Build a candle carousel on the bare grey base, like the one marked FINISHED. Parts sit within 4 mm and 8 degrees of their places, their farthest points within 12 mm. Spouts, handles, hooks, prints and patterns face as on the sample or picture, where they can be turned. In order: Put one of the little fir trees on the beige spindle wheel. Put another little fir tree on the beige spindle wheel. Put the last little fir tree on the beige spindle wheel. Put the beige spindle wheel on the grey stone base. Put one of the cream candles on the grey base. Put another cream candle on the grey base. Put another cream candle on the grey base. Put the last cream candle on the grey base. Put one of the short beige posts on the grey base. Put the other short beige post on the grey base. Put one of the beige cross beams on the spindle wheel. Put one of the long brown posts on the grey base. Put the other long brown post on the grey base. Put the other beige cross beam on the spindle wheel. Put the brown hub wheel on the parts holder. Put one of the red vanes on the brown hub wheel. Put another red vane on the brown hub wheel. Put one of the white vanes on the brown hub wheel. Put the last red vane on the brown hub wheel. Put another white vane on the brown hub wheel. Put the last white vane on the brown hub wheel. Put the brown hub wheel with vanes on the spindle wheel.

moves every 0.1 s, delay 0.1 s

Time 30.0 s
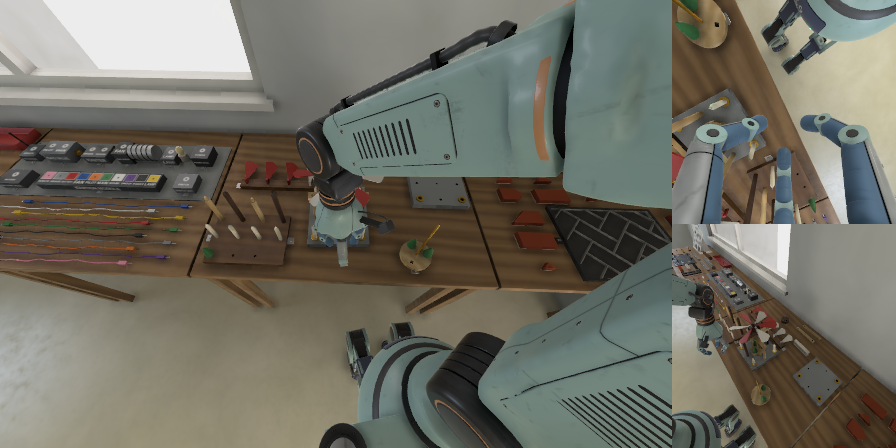C559 R499613301508599486417499444044t500470647i526515647m474515647e546504254

R443510503502494503500
R442511505502493503500
R442513507502493503500
R444515508503494503500
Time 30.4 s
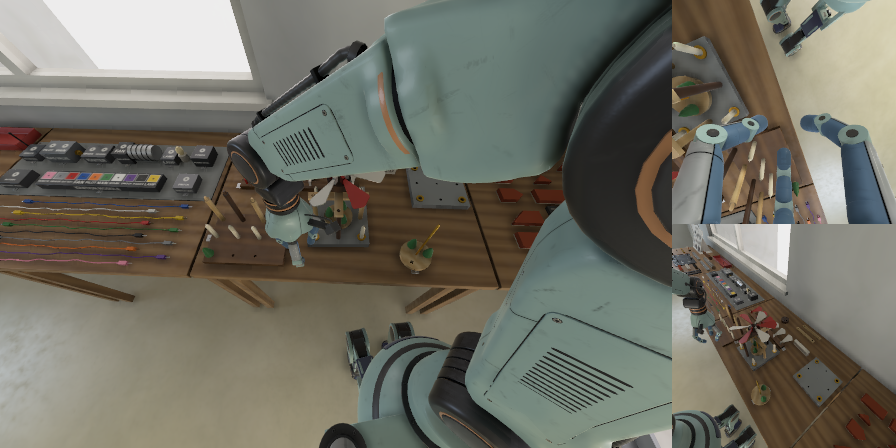C559 R471618303505599490424498435044t500470647i526515647m474515647e530510266

R444516508503494503500
R444517509502494503500
R445518510502494502500
R445520511503494502500
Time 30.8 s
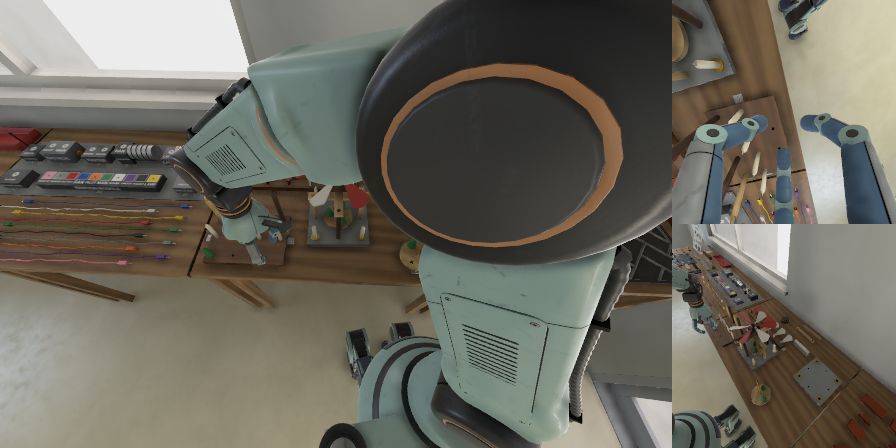C559 R448625307504600494430498428044t500470647i526515647m474515647e512518273

R445521511503494502500
R446522511502495502500
R447523511502496502500
R447524512502496502500
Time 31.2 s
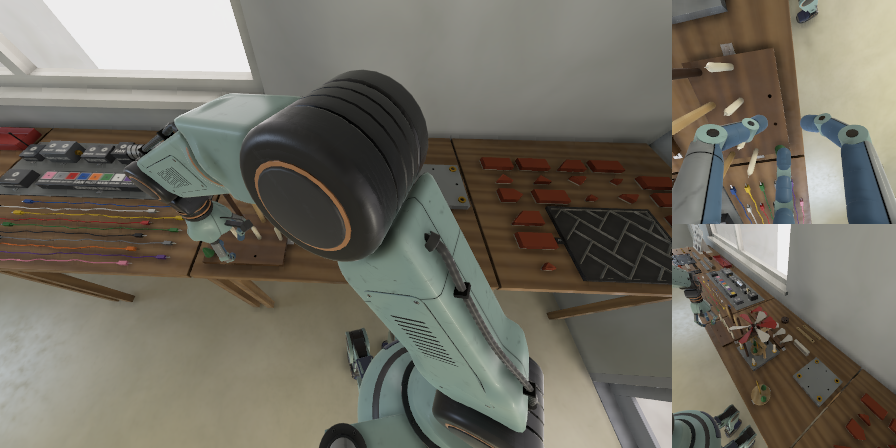C559 R425633311502600497436500423044t500470647i526515647m474515647e495533278

R447524512502496502500
R452524512502497502500
R459522510501498502500
R471517508
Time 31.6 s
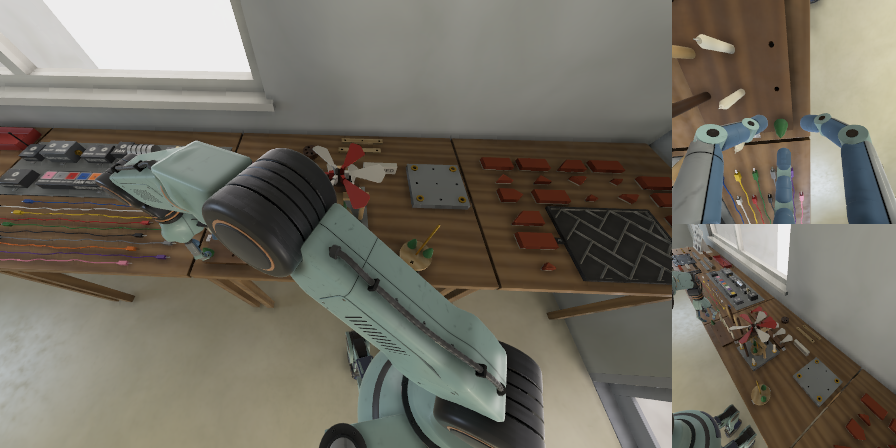C559 R405642316501600499440500420044t500470647i526515647m474515647e480553281

R483512505501499501500
R493507502
R498503501
hold
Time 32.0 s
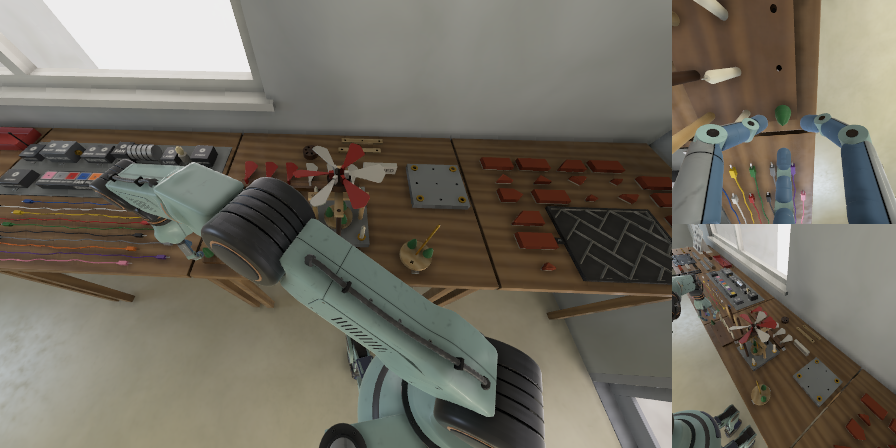C559 R400645317501600500440500420044t500470647i526515647m474515647e476559281

hold
R500504500
R500509500
R500517500
R500522501
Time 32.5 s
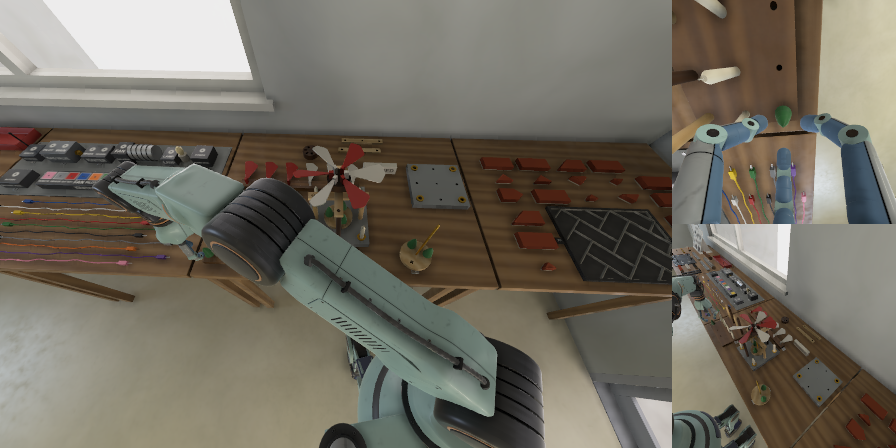C559 R400648317500600500440500420044t500470647i526515647m474515647e476561282

R500525501
R500524500
R500518500
R500512500
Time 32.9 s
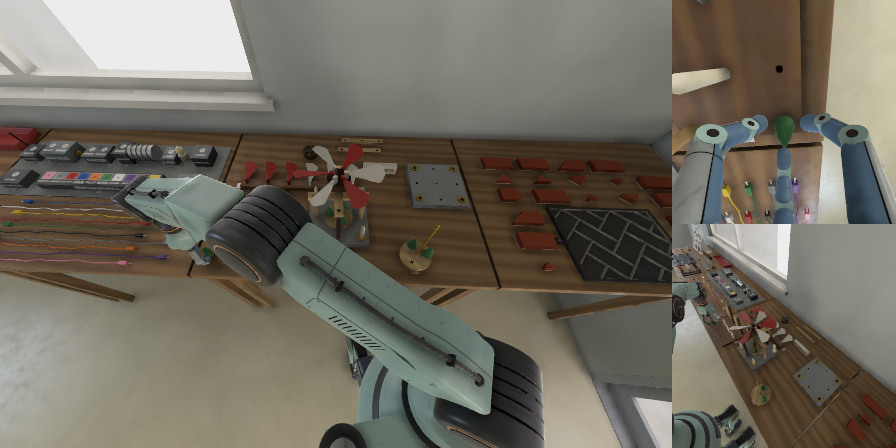C559 R400657318500600500440500420044t500470647i526515647m474515647e475565282

R500505500
hold
hold
Rt500505500i496497500m505498500
hold
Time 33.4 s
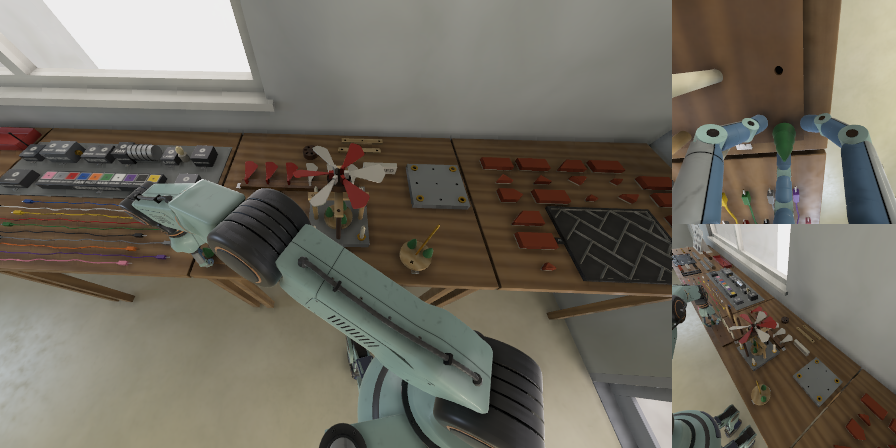C559 R400660318500600500440500420044t500470647i526515647m474515647e474566283

Rt500505500i496498500m505497500
Rt500505500i495498500m505497500
Rt500505500i495498500m504497500
Rt500505500i496497500m505497500
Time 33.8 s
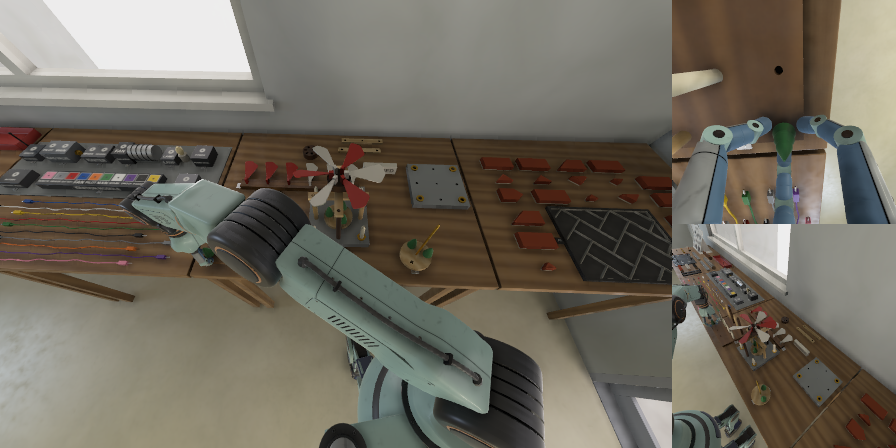C559 R400660318500600500440500420031t500477647i521512647m480512647e474566283

Rt500505500i496497500m505497500
Rt500505500i496497500m505497500
Rt500501500i495497500m501500500
Rt500503499i496498498m505497498
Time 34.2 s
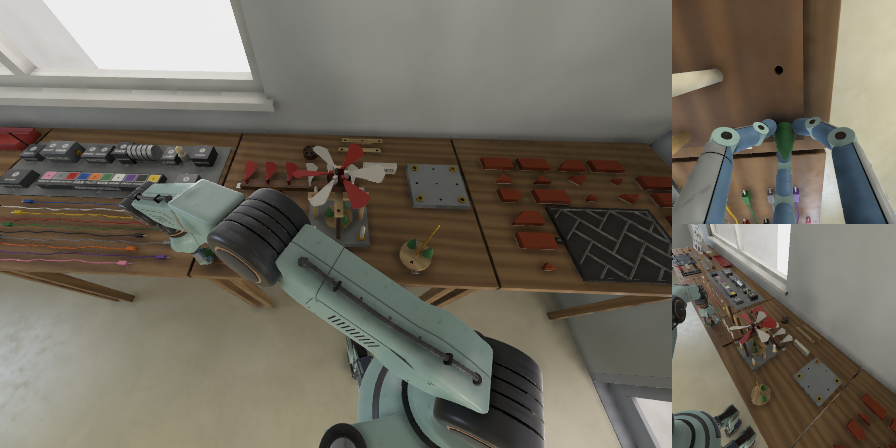C559 R400660318500600500440500420022t500481647i517510648m484510648e474566283

Rt500506496i492496495m509495495
R499501500t500505497i494497496m507496496
Rt500505498
Ri495496498
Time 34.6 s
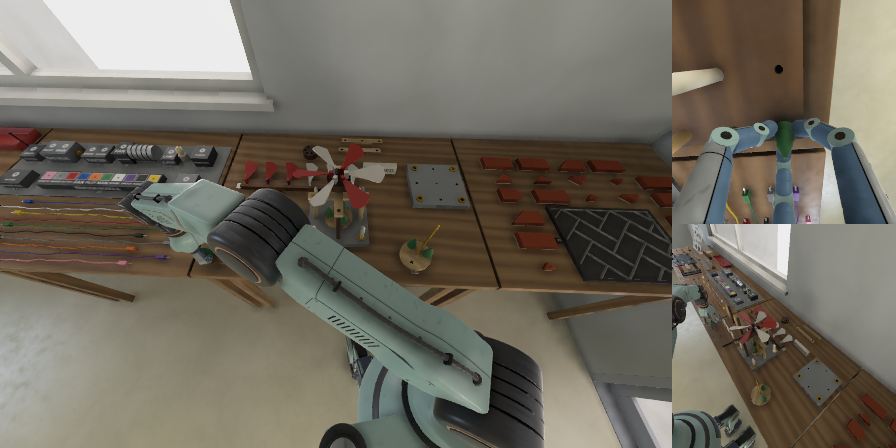C559 R400660318500600500440500420018t500483646i515509646m486508646e474566283

Rt500505498i494496497m506497497
Ri493495497
Ri493496497
R501501499m506498498
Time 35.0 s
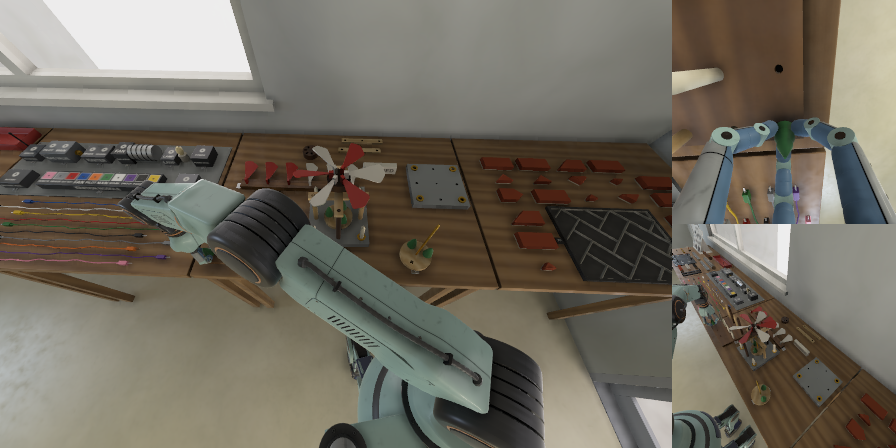C559 R400660318500600500440500420018t500483646i516509646m486507645e474566283

R501497499
R500492500
R502488500t500504499i495497498m505498498
R506488499501501500500t500503499i496498498m504498498
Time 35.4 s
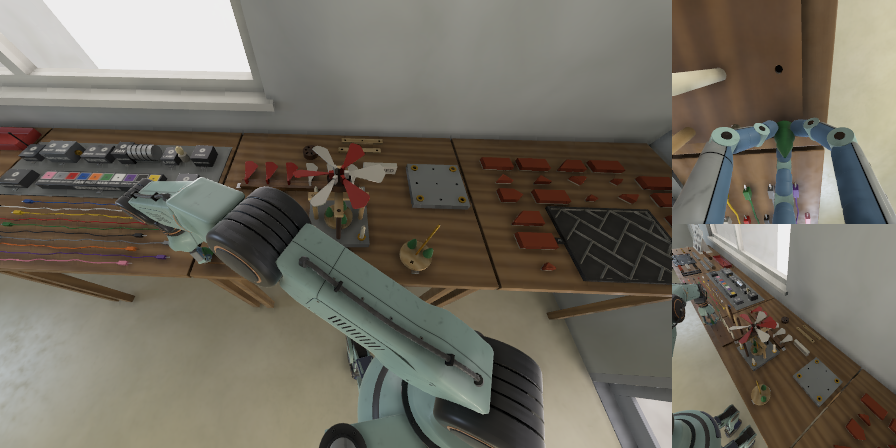C559 R400657318500600500440500420018t500484646i515508646m486508646e475564282

R515490496501502500500
R525490494501503500500
R537488492501506499500
R546487490502509499500i495496497
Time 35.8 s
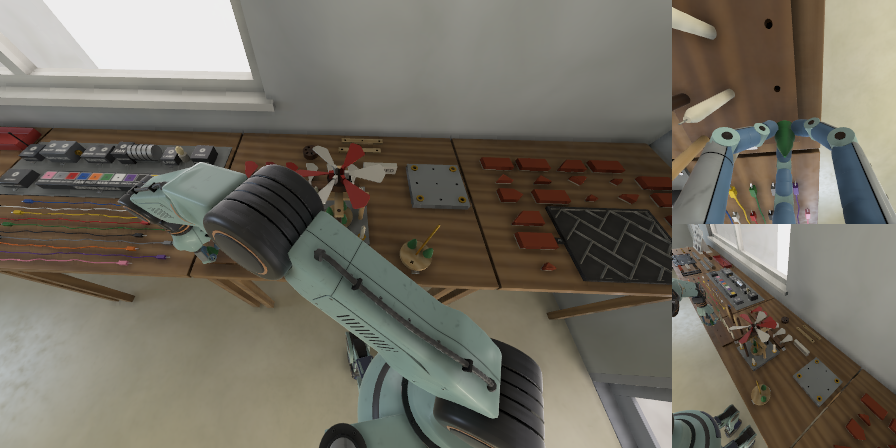C559 R411652315500600502436502423018t500483646i516509646m486508646e482550281

R550487488503511498500t500504498i494496497m505497498
R551489486503512498500t500505498i493496497m506497497
R551494485503513498500
R552499486504513498500
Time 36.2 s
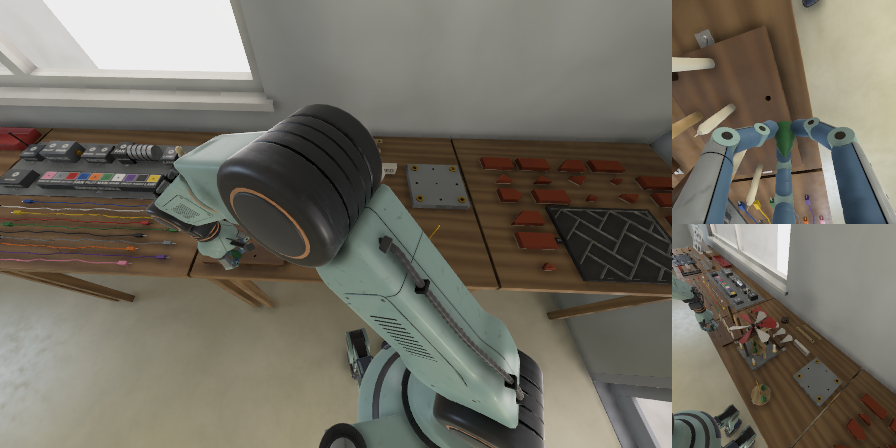C559 R432648310502600507423506436017t500484646i516508646m486508646e496532277

R553502487504512498500
R553503489503511499500
R547503491502509499500
R540504493501507499500
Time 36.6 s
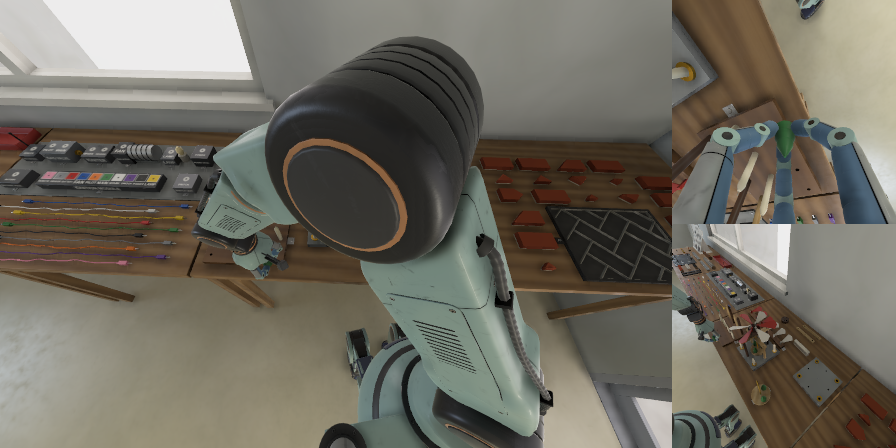C559 R455648305504599511414509449017t500484646i516509646m486508646e507522274

R528504495501504499500t500503498i494496497m505498498
R517503497t500502499i495497498m504499499
R507502498
Rt500503499
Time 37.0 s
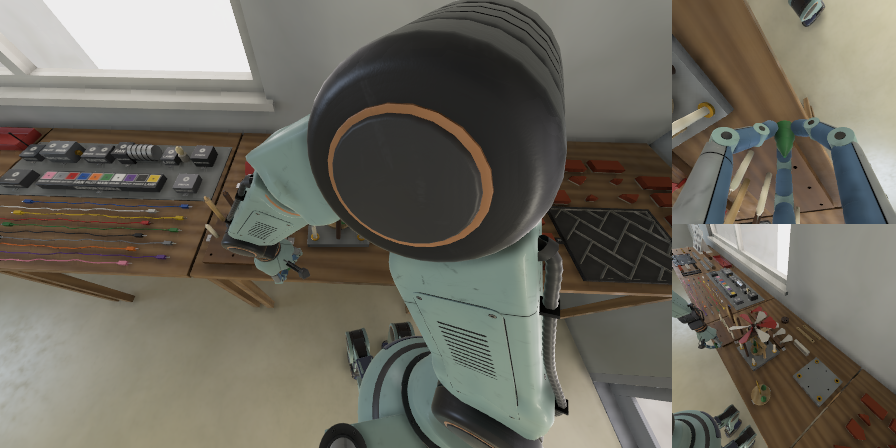C559 R463649303505599512413510453018t500483646i516508646m486508646e511519273

R500500500i496498498
hold
B499499499
B495495493
B486488481
